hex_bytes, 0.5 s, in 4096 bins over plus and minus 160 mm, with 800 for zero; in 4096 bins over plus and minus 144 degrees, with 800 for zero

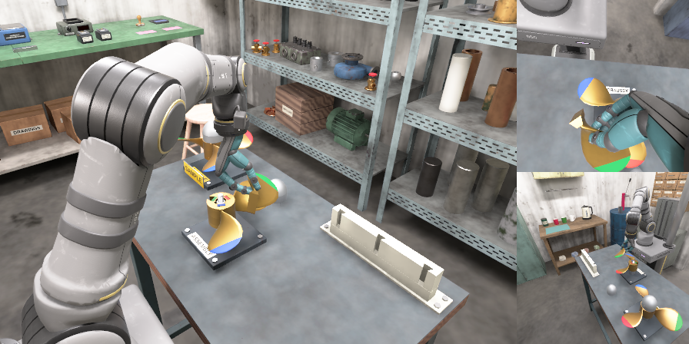R -17 416 600, 64 75 -17, -76 66 1, 3, tips 12 29 105, 18 44 105, 4 45 106. Base. Camera 589, 0 53 85, 100 1 0

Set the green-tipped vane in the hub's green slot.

618ACC54585C60D5D4FFF800800800806814809800800800800800800
